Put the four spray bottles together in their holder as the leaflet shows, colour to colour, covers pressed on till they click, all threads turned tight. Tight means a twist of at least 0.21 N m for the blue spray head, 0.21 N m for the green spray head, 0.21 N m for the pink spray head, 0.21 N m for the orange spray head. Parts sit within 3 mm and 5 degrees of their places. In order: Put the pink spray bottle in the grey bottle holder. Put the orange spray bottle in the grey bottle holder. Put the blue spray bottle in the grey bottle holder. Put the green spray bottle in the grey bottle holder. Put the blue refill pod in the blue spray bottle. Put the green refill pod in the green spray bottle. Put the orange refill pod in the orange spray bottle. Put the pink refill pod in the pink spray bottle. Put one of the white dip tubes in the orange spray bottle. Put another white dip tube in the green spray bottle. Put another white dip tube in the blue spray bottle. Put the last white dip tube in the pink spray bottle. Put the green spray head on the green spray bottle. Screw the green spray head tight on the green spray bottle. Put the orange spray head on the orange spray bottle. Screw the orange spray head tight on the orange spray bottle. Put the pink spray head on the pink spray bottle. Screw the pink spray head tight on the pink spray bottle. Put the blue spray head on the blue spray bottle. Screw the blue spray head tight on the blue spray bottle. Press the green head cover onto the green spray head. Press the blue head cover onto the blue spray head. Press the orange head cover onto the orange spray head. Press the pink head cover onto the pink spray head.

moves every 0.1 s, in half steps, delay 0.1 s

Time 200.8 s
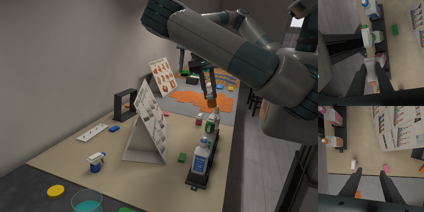C521 R543562550500600499411501545051e619484586 L565574475532594488415534540027e503496410

L512534502
hold
hold
hold
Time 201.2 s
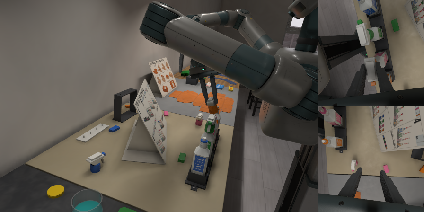C521 R543562549500600499411501545051e619484586 L566578475533594488416535542027e502500412

hold
hold
hold
L500498496
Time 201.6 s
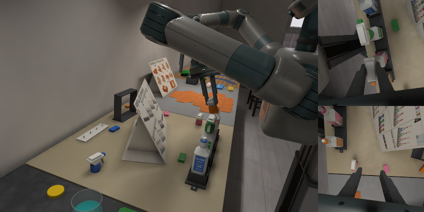C521 R543562550500600499411501545051e619484586 L566578476532594487416535542027e502500412

L499498494
hold
hold
hold
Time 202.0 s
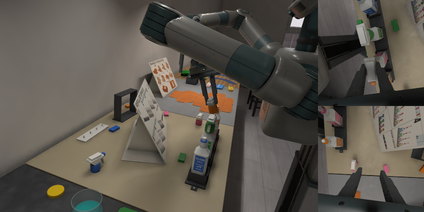C521 R543562550500600499411501545051e619484586 L566578475532594487416535542027e502500412

hold
B500493500
B500480500
B501465500
B501454500
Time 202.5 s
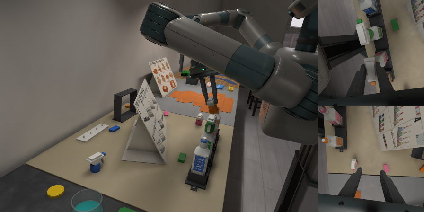C521 R544561553501600500411500545051e622484593 L567578478533594488416535542027e505500418

B501446500
B501444500
B501447500
L499498492501500502500 B500455499
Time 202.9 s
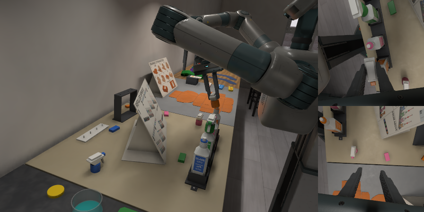C521 R553562576500600499411501545051e630484614 L576578501532594487416535542027e512500440

B500467500
B500482500
hold
hold
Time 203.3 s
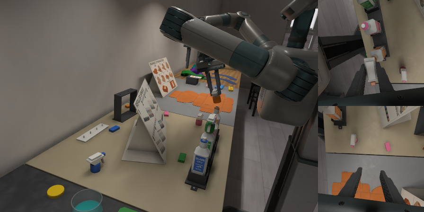C521 R557562587500600499411501545051e632483623 L580578513532594487416534542027e516499448

hold
hold
hold
hold
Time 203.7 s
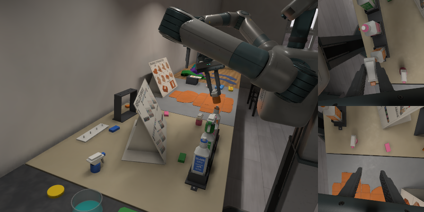C521 R556562585500600500411501545051e633484623 L579578511532594488416534542027e516499448

hold
hold
hold
hold
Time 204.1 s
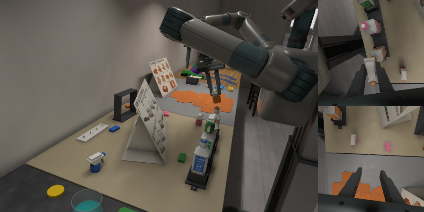C521 R557562586500600499411501545051e633484623 L580578512532594487416534542027e516499448

hold
hold
hold
hold
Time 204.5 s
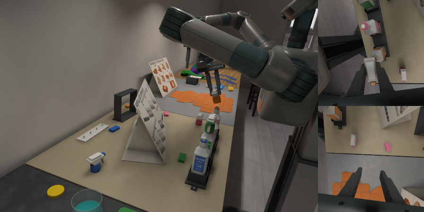C521 R557562586500600499411501545051e633484623 L580578512532594487416534542027e516499448

L504508498
L504520500
L504530500
L503532501
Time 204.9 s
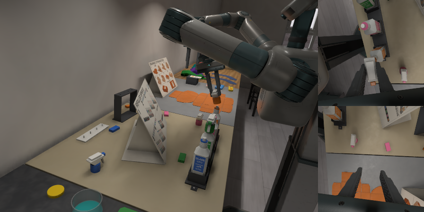C521 R557562586500600499411501545051e633484623 L580581512532594487416534542027e516501449

L502530499
L503524497
L501518497
L503514497
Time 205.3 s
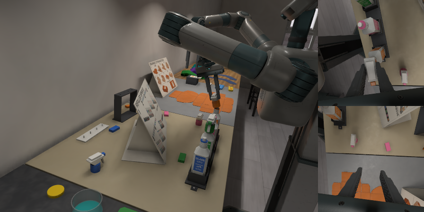C521 R557562586500600499411501545051e633484623 L580585512532594487416534542027e515503450

L503508497
L507506495
L508502494501500502500
L510500493502500504500
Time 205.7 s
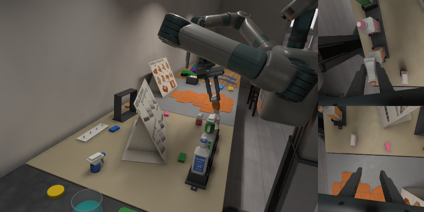C521 R557562586500600499411501545051e633484623 L581587512532594487416534542027e515504451

L510500493505500511500
L510500493507500517500
L512500493509500522500
L512500493511500526500
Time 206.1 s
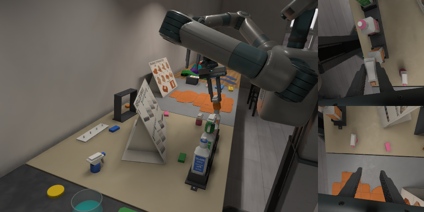C521 R557562586500600499411501545051e633484623 L582587511525596490414527543027e517500452

L512500493513500529500
L510502493513500529500
L510504493512500528500e539442529
L507504495510500524500
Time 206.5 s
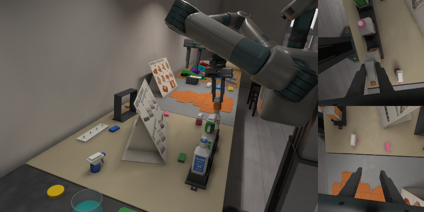C521 R557562586500600499411501545051e633484623 L584587511510599496411510544027e522491456

L505504496508500518500
L503506497506500513500
L501506497
L501506497502500504500
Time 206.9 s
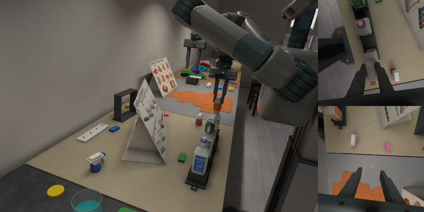C521 R557562586500600499411501545051e633484623 L584588511501600500410501544027e526486459

hold
hold
hold
hold
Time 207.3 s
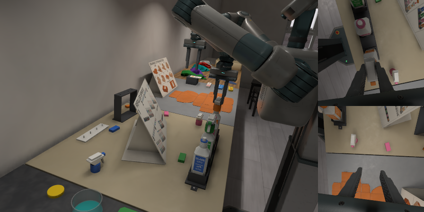C521 R557562586500600499411501545051e633484623 L584589511501600500410500544027e526486459

hold
hold
hold
hold
